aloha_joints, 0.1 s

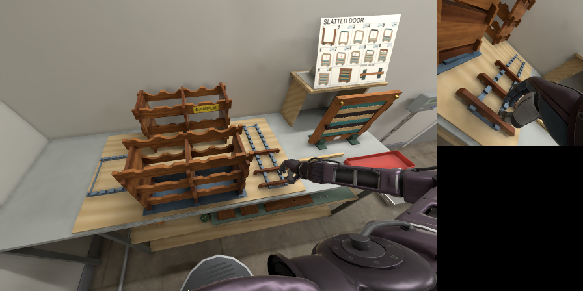R joints 34 84 -79 105 20 -27 74, 389 -398 915, 0 -1 -100, 100 -9 0, 16, tips 13 25 104, 20 54 105, 6 54 105, -8 34 55, -18 33 50. Torso joints 807. Base. Head -15 49. Camera 125 -25 1525, 63 -17 -76, -26 -96 0
[0.602, 1.461, -1.373, 1.834, 0.357, -0.463, 1.285, 0.20, 0.013, 0.025, 0.104, 0.020, 0.054, 0.105, 0.006, 0.054, 0.105, -0.008, 0.034, 0.055, -0.018, 0.033, 0.050, 0.807, 0.000, 0.000, 0.000, -0.267, 0.859]

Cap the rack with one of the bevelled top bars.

[0.554, 1.378, -1.365, 1.735, 0.271, -0.428, 1.344, 0.19, 0.013, 0.025, 0.104, 0.020, 0.054, 0.105, 0.006, 0.054, 0.105, -0.008, 0.034, 0.056, -0.018, 0.032, 0.050, 0.807, 0.000, 0.000, 0.000, -0.268, 0.859]
